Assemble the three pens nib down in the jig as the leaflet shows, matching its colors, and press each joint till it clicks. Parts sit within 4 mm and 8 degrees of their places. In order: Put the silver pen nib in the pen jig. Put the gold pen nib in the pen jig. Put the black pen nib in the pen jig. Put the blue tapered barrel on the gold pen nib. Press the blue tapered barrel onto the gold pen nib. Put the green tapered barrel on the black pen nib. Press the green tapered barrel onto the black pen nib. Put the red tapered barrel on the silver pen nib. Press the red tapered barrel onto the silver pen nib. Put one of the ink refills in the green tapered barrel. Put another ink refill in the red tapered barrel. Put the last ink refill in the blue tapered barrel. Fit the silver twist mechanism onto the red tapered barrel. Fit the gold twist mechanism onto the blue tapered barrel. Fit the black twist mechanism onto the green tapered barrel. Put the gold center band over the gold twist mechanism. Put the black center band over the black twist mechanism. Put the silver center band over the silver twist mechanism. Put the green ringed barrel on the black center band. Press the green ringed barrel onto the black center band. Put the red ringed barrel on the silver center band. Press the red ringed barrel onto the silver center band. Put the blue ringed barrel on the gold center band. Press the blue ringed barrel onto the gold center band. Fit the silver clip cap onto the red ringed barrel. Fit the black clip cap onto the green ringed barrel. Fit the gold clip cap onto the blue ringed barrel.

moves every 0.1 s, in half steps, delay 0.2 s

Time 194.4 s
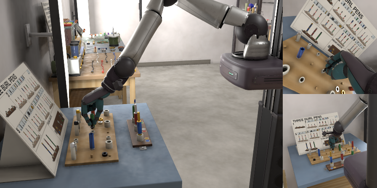C519 R453609507493600501401493486000t516540624i524557626m507550625r490541559l479540554e526496559

R596414564e588406546
R605424571e597410548
R611434572e603418547
R615444576e608426545
R613458572e604440545
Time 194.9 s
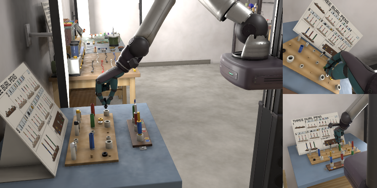C519 R465594516492600501401492486000t516540624i524557626m507550625r490541559l479541554e541479567

R604476565e592460546
R585496551e566484544
R559510535e538504541
R534516519
R517512509
